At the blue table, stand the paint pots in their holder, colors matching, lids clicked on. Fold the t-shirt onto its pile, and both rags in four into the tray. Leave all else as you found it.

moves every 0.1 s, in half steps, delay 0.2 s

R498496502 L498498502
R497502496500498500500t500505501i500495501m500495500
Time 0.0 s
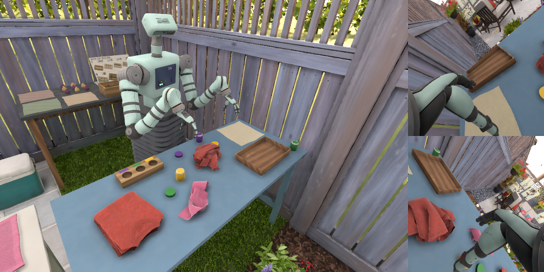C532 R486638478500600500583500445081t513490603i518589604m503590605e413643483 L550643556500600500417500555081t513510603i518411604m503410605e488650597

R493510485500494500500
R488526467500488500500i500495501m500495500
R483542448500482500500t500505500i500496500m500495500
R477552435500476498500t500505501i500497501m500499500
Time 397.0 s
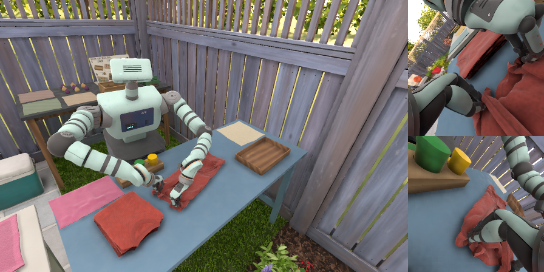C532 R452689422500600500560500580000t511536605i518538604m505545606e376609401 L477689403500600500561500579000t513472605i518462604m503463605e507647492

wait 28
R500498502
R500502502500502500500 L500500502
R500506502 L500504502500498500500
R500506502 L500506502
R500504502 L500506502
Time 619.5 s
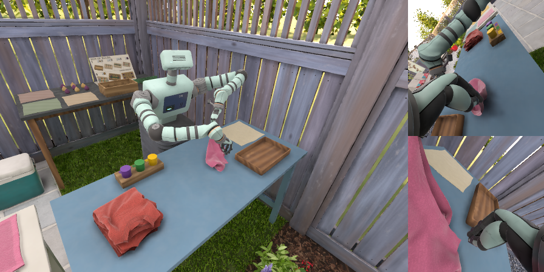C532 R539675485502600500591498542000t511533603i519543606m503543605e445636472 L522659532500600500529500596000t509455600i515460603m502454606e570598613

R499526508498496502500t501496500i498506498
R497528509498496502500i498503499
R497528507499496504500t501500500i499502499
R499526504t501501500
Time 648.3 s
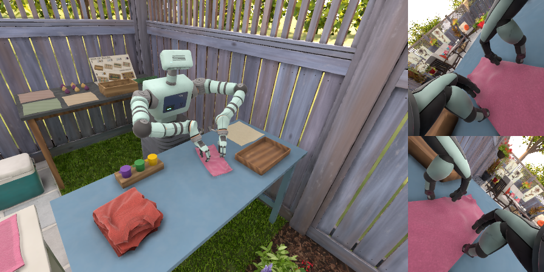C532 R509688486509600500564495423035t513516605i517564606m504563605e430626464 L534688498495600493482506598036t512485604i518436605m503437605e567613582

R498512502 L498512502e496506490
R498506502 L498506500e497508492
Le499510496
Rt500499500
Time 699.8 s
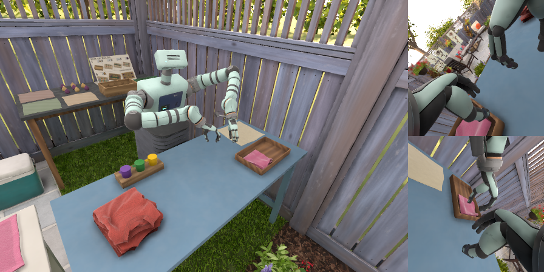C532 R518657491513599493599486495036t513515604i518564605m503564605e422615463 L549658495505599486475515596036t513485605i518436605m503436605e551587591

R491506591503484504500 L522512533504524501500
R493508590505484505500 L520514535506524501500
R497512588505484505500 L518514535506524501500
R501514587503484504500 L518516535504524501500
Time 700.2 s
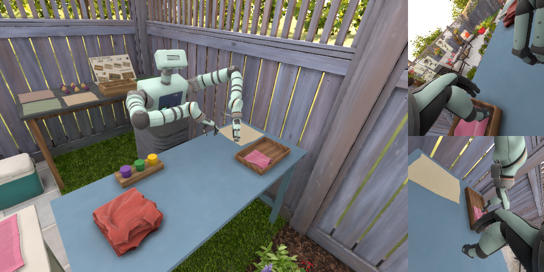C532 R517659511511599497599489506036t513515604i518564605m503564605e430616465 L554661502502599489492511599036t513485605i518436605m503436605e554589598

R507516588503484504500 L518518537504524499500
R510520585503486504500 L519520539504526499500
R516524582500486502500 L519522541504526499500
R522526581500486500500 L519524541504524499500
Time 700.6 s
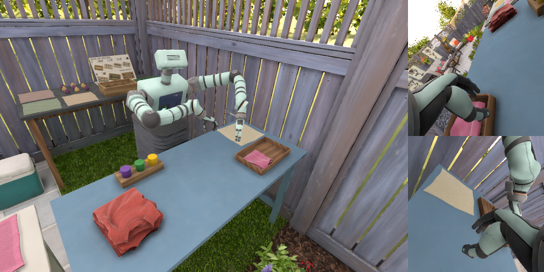C532 R517663530507600501598493518036t513515604i518564605m503564605e441618471 L559665510499600492510508599036t513485605i518436605m503436605e559598606

R525528579500488500500 L517524542504522497500e507530519
R529530576500488500500 L515526542502522498500e505526519
R531532576500486500500 L515528540502524498500
R531532574502488500500 L517528540504524499500
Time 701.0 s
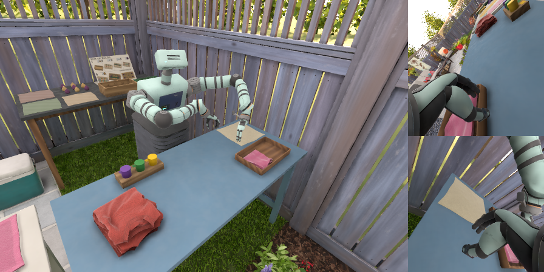C532 R523669548505600501596494527036t513515604i518564605m503564605e454622481 L563671520499600495528505596036t513485605i518436605m503436605e562606612

R531532574502488500500 L517528542504522499500
R531532574500488500500 L515528542504522497500
R530532572500488500500 L515528540504522497500
R529528566500488498500 L514526536504520499500
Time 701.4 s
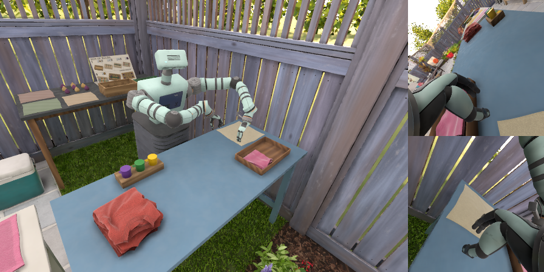C532 R530677565504600502593495537036t513515604i518564605m503564605e465628494 L568678529499600497545503589036t513485605i518436605m503436605e563612617

R520520547500492498500 L509518527504516499500
R511512529500496500500 L503510516502510498500
R504504513502498500500 L499502506
L498498502
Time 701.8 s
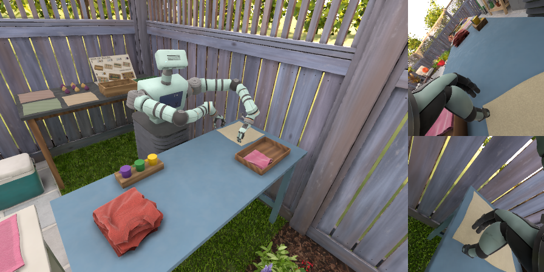C532 R536684579504600501590496544036t513515604i518564605m503564605e471633507 L571684536499600499558501582036t513485605i518436605m503436605e563617619

hold
hold
hold
hold
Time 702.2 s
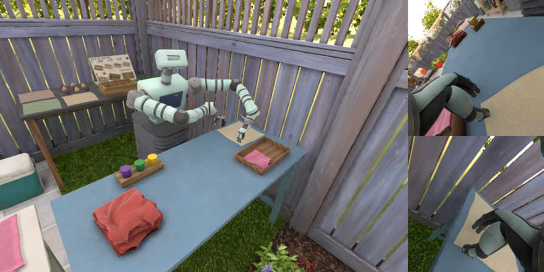C532 R537685581504600502589496545036t513515604i518564605m503564605e472634509 L572685537500600500559500581036t513485605i518436605m503436605e563617619

R495496497 L496496499
hold
L496494499
hold
L498496500
hold
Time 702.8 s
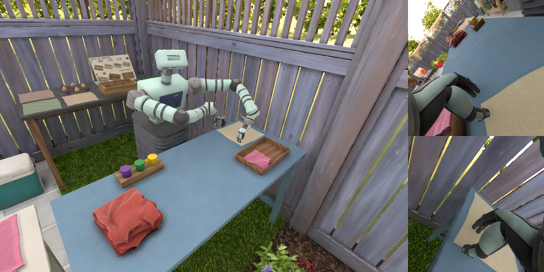C532 R537685580504600502589496545036t513515604i518564605m503564605e472634509 L571685537500600500559500581036t513485605i518436605m503436605e563617619

R498500498 L498498500
R498502500 L498502500
R498508500e501502504 L496510501
R498516502 L496516501
R498520502500500498500 L498520500
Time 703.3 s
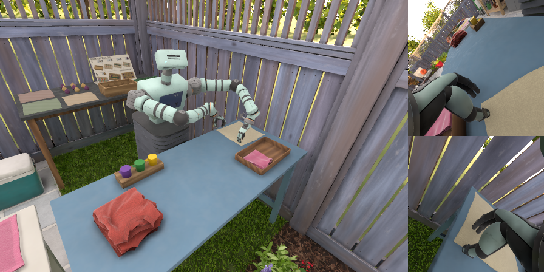C532 R537685580504600502589496545036t513515604i518564605m503564605e472634509 L571685537500600500559500581036t513485605i518436605m503436605e563617619

R498522502e501506506 L498522500502502500500
R498518502e503496506 L498518500
R498512500e503492506 L498510500500500500500
R498504500e503494504 L498504500e499516496
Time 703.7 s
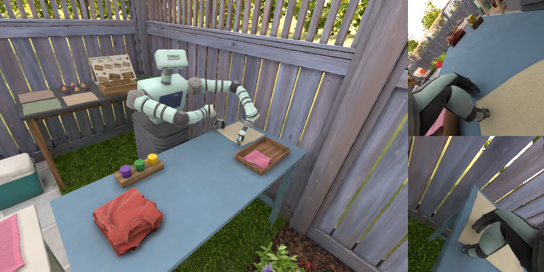C532 R537690581504600502589495545036t513515604i518564605m503564605e472635510 L571690537500600500559500581036t513485605i518436605m503436605e563620618

hold
hold
hold
R500502500t501505500i500495500m500496500 L500502502t501493500i500505500m500505500
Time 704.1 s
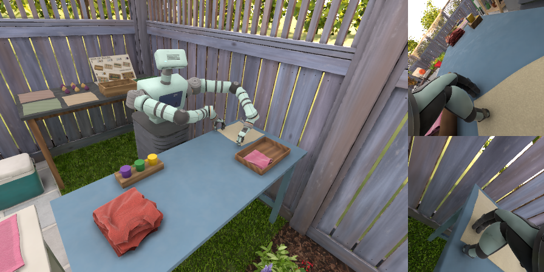C532 R537692581504600502589495545036t512515604i518564605m503564605e472634511 L571692537500600500559500581037t512485605i518436605m503436605e563622617

R502502502e505490507 L501502504t500493500
R505502503m500496500e508484509 L503502506m500505500
R507502505t500505500i500496500m500496500e506488509 L503502506t500494500i500505500m500505500
R507502503t500505500i500496500m500496500 L503502506t500494500m500505500
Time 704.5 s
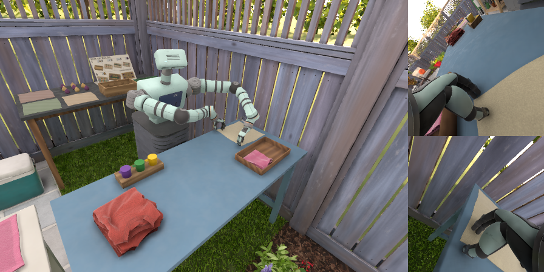C532 R538692581504600502589496545032t512515604i518560605m503561605e473632511 L572692537500600501559499581030t512482605i518440605m503440605e563622618

R507502503i500496500m500496500 L503502506t500495500i500505500m500505500
R507502503t500506500i500495500m500496500 L503502508t500495500i500505500m500505500
R507502503i500496500m500496500 L503502508t500495500i500505500m500505500
R507502503t501507500i500495500m500496500 L503502508t500495500i500505500m500505500
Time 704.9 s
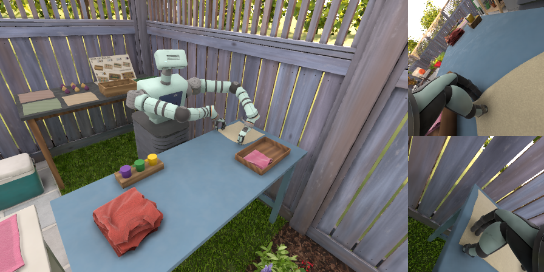C532 R539692582504600502589496545027t512516605i518555605m503556605e474630513 L573692539500600500559500581019t513477605i518445605m503446605e563622618

R507504503t500507499i500495500m500496500 L503502508t500495500i500505500m500506500
R505504503t500508499i500495500m500496500 L503502506t500496500i500505500m500506500
R505504503t500508499i500495500m500496500 L501500506t500496500i500505500m500506500
R504502501500500498500i500495500m500496500 L501500504t500496500i500505500m500506500
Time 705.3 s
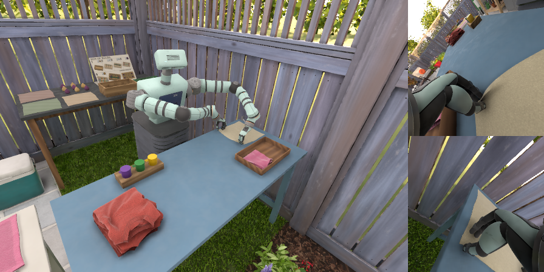C532 R541692582503600502589496545020t512518605i518550605m503552605e474630514 L574692540500600500559500581006t513470604i518451605m503452606e563622619

Rt501507500i500495500m500495500 Lt500496500i500506499m500506499
Rt501507500i500495500m500495500 Lt500495500i500506499m500506499
Rt500507500i500494499m500495500 Lt500498499i500507498m500506499
Rt500508499i500494498m500495500 Lt500499499m500502499
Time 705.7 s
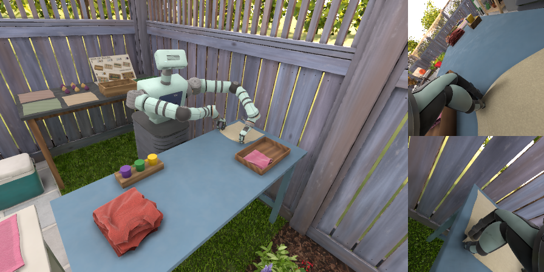C532 R541692583504600501589496545011t512522605i518544606m503546605e474630515 L574692540500600500559500581000t513468605i518455606m503457606e563622620

Rt500508499m500495500 Lt501490497i499506498m501504498
Rt500508499m500495500 Lt502479493i498511496m501507496
Lt503470487i497517492m501510494
Rt501507500 L498502500t504469485i497519490m501511493
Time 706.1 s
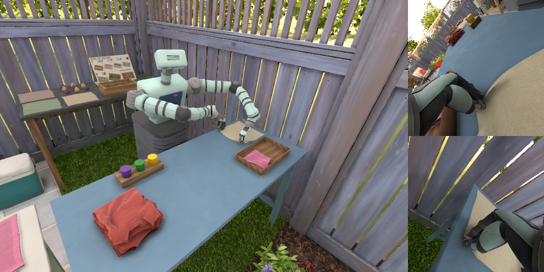C532 R541692583504600501589496545001t512527605i518539604m503541605e474630515 L574692541500600500559500581000t513469605i518457606m503458606e563622620

Rt501508500
Rt501509499 Lm501511494
R498500500t501510498i499499500m501497499 L498496500
R498492500t502520493i499492497m501493497 L496490499
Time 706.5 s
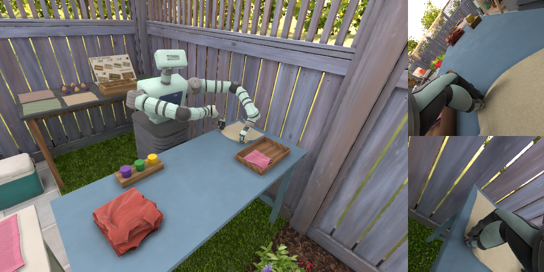C532 R541691583504600502589496545000t512528606i518540605m503539606e474630515 L574692541500600500559500581000t513467605i518457606m503458606e563622620

R496480499t504529487i498485493m501490495 L495478497
R493468497t504532484i497482490m501489493 L493466497
R491462497t504532485 L491462497
R491462497e501466494 L491460497
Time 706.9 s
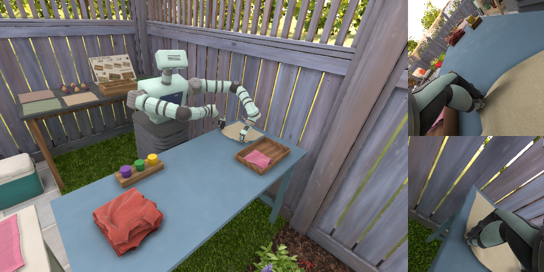C532 R542689582504600502589496545000t512531606i518540605m504539606e474629514 L574689540500600500559500581000t513467605i519457606m504458606e563621620

R493462497e501460496 L493462497
R493462497i497482491e500460498 L495462497
R493464497e497466496 L495464497
R493466497 L493466497
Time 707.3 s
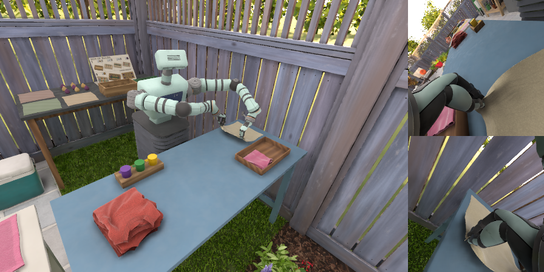C532 R540681582504600502589495545000t512533605i518540605m504540606e474622513 L573681539500600500559500581000t513467605i519457606m504458606e563617621

R494474499 L495474497
R494482499 L498482498
R496490499 L498490498
hold
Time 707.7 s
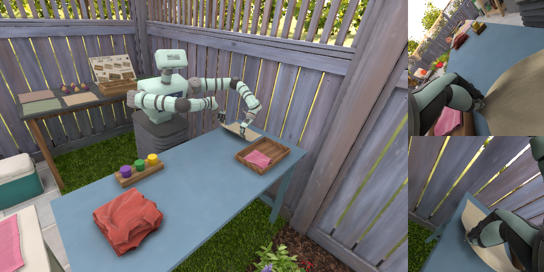C532 R540675581504600501589495545000t512533605i518539605m504540606e474615512 L573675539500600500559500581000t513467605i519457606m504458606e563614622

L496496501
hold
hold
hold
R496488499 L496488499
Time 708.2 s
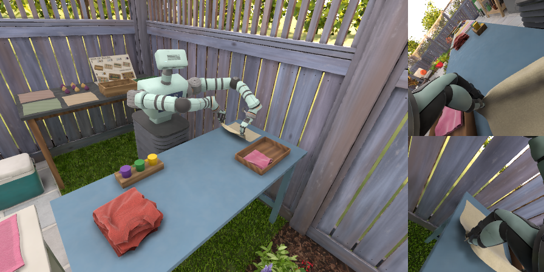C532 R540675581504600502589496545000t512533605i518539605m504540606e474615512 L573675539500600500559500581000t513467605i519457606m504458606e563614622

R495478497 L495478497
R493462495 L493462495
R489448494 L491448495
R488438492 L491438493
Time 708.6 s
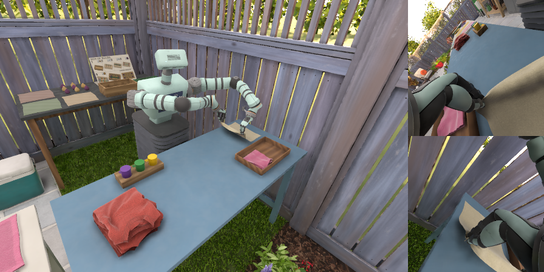C532 R539672581504600502589496545000t512533605i518539605m504540606e474614511 L572672538500600500559500581000t513467605i519457606m504458606e562613622

R488436490 L488436492e497474492
R486438488 L486438488e496476490
R483440485 L483438485e497476484
R479440481 L481440483
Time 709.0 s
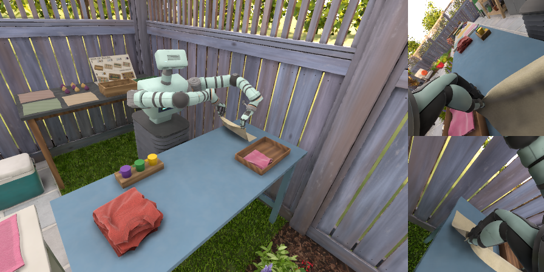C532 R537659579504600502589495545000t512533605i518539605m504540606e472606508 L571659537500600500559500581000t513467605i519457606m504458606e562608622

R476442480498500502500 L477444482498500502500
R474444478 L472444476
R469450475498500502500 L471448474498500502500
R468452469498500502500 L469452471498500502500
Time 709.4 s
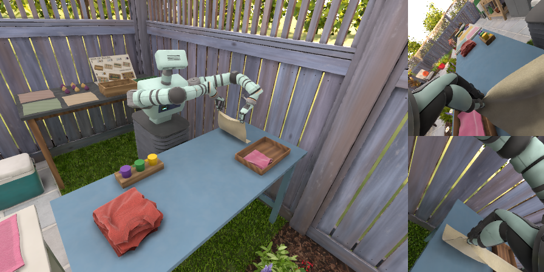C532 R533647574504600501589496545000t512533605i518539605m504540606e468598504 L567647532499600499559501581000t513467605i519457606m504458606e561603620

R466456465498500502500 L466456465498500502500
R463460464499500504500 L463460464498500502500
R463466460497500505500 L461466460496500503500
R462472458 L462472458496500503500
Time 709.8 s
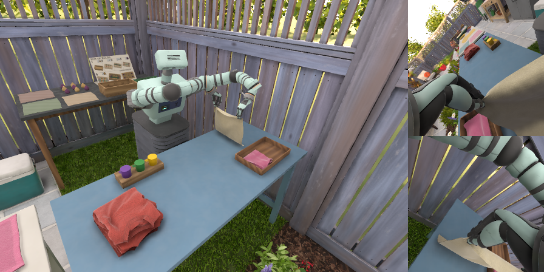C532 R526637568502600500589498545000t512533605i518539605m504540606e462591498 L560637525497600499559503581000t513467605i519457606m504458606e560599615

R462478456498500502500 L462478456498500502500
R462482454497500505500 L459480452498500502500
R459484452 L459482452496500503500e496512454
R459486452498500502500 L460486454496500503500e498524452
